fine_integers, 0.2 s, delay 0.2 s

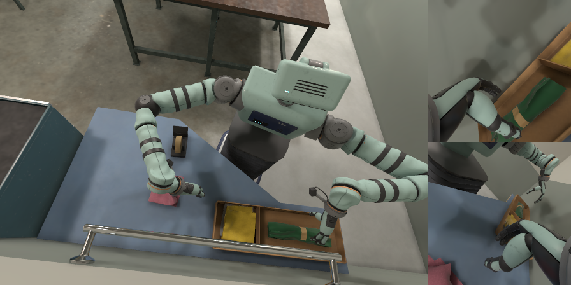R 514 -192 89, 0 0 -100, -23 97 0, 38, tips 13 14 105, 18 65 105, 3 65 105. L 461 274 142, 0 0 -100, -96 -27 0, 74, tips 13 4 104, 18 -82 106, 4 -83 105. Base. Camera 658 -135 875, -44 -7 -90, -37 92 11
51377,-19190,8914,3621,-31205,4,3802,1283,1409,10467,1755,6457,10542,346,6484,10517,46135,27405,14191,25000,-18999,-30,7401,1271,412,10441,1825,-8235,10552,369,-8263,10545,0,0,0

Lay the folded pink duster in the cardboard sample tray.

51803,-21623,8850,3447,-31174,-124,3806,1296,1374,10471,1758,6404,10530,343,6475,10519,46136,27415,14190,24997,-18995,-19,7412,1317,358,10446,1819,-8230,10554,392,-8297,10543,7,16,1
